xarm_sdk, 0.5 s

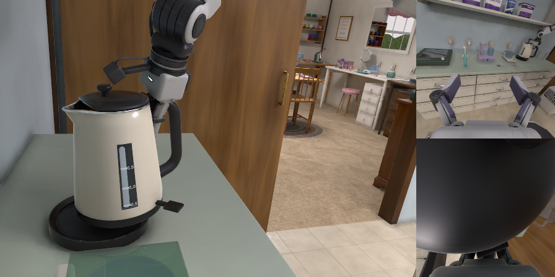R 452 -707 174, -10 -31 -95, -34 -88 32, 1. L 620 357 306, 49 -87 -11, -86 -50 10, 96. Camera 924 -339 370, -84 -43 -33, -48 87 9
right.set_servo_cartesian([452.2, -706.8, 174.3, 161.1, -0.9, -20.4])
right.set_gripper_position(13)
left.set_servo_cartesian([619.9, 357.2, 305.6, 135.7, -81.4, -16.1])
left.set_gripper_position(850)

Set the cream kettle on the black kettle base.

right.set_servo_cartesian([463.6, -727.6, 179.7, 160.7, -3.3, -23.4])
right.set_gripper_position(0)
left.set_servo_cartesian([619.0, 358.6, 305.5, 134.9, -81.5, -15.4])
